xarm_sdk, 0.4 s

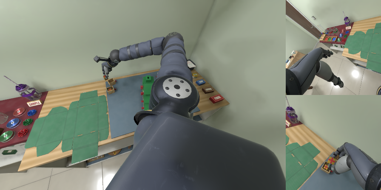R 555 -459 210, 17 30 -94, 86 -51 0, 12, tips 15 28 125, 15 65 125, 7 45 64, -10 42 57, -21 41 52. L 459 180 397, 0 0 -100, -100 0 0, 96, tips 15 12 123, 21 -106 124, 4 -106 125, -13 -107 122, -28 -104 102. Base. Head -66 52. Camera 80 -69 685, 24 -56 -79, -92 -40 0
right.set_servo_cartesian([554.5, -458.9, 209.7, -179.9, -20.2, 59.3])
right.set_gripper_position(102)
right.move_thumb(15.1, 28.1, 124.6)
right.move_index(15.2, 64.7, 125.4)
right.move_middle(6.6, 44.5, 64.2)
right.move_ring(-10.3, 41.7, 57.4)
right.move_little(-21.4, 41.0, 52.3)
left.set_servo_cartesian([459.3, 179.9, 397.4, 180.0, 0.0, -89.9])
left.set_gripper_position(850)
left.move_thumb(15.1, 12.0, 123.1)
left.move_index(21.1, -105.7, 124.2)
left.move_middle(4.0, -106.2, 125.3)
left.move_ring(-12.5, -106.9, 121.5)
left.move_little(-28.1, -104.4, 102.2)
base.move(0.0, 0.0, 0.0)
head.move(-66.5, 52.3)

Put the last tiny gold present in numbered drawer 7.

right.set_servo_cartesian([586.1, -503.4, 188.5, -180.2, -20.1, 28.9])
right.set_gripper_position(0)
right.move_thumb(16.0, 36.6, 122.7)
right.move_index(16.3, 56.6, 123.4)
right.move_middle(6.6, 44.1, 64.5)
right.move_ring(-10.1, 41.6, 57.4)
right.move_little(-21.0, 40.6, 52.9)
left.set_servo_cartesian([459.7, 179.9, 397.2, 180.0, 0.0, -89.9])
